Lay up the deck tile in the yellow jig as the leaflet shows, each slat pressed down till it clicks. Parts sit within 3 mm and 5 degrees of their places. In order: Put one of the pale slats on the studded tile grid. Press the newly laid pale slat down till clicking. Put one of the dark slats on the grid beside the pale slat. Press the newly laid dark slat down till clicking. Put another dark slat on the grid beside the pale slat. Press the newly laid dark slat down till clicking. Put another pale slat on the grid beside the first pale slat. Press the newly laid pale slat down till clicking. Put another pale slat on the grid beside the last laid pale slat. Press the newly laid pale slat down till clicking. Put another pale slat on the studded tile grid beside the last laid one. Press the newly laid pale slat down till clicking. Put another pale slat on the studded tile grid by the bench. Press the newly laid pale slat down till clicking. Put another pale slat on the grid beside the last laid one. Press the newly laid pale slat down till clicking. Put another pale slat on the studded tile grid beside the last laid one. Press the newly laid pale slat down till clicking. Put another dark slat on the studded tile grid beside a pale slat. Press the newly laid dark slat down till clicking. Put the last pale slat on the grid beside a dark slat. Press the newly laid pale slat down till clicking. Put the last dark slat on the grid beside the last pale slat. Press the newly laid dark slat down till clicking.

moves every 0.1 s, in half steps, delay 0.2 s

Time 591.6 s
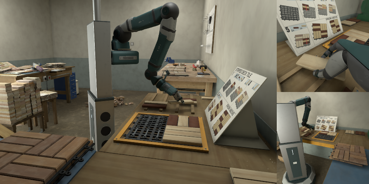C512 R552570526563577512518500402025t515518624i515574625m506543564e532448527

R404498415499534509500
R404502415499534509500
R414508423499530509500
R425512435500524507500
R445516452501518506500
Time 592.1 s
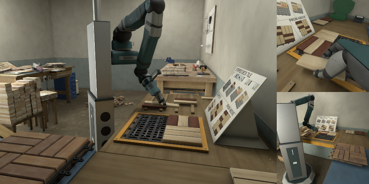C512 R527569504558581493488500401026t515518624i515574625m506544563e510445510

R463518468500512504500
R480512483
hold
hold
hold
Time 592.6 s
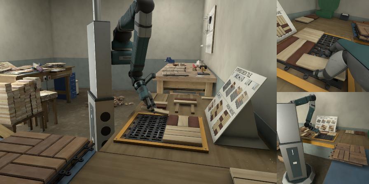C512 R516573495554583487477500403026t515518624i515574625m506544563e502447506

R498506499502500501500
R498514499
R500516500502500501500
R500514500
hold
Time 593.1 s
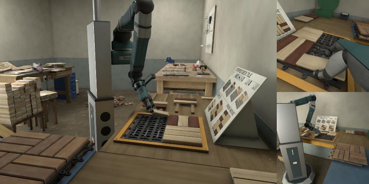C512 R516575494553584487476500403026t515518624i515574625m506544563e502449505

hold
hold
R500502500
R502506501
R502512501
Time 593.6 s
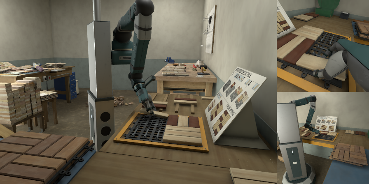C512 R516577494553584488476501403026t515518624i515574625m506544563e502450505

R500518500
hold
R500504500
R500500500
hold
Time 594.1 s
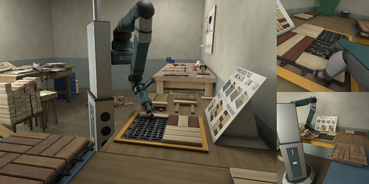C512 R516580495553584488477501403026t515518624i515574625m506544563e503453504

R500500500t501511498i501490498
Rt500504500i500496500
Rt500499500i500501500
Rt500497500i500503500
Rt500495500i500505500
Rt501494500i501507500m500499505
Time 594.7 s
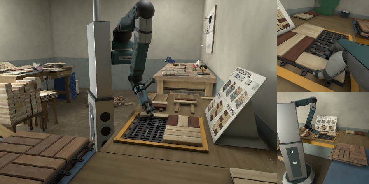C512 R516579495553584488477501403028t515516625i514575626m506544563e503453504

Rt500497500i500505500m500498507
Rm500499509
R500498500t500501500i500500499
R500490500i500499500m500501504
R500482500
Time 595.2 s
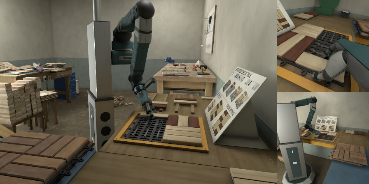C512 R516579494553584488477501403035t515512624i515582626m506543571e503453504

R500480500
R499484502t500506500i500494500m500500501
R497488501t500512500i501488500
R497490501497500501500i501488500
Rt500511500i500488500
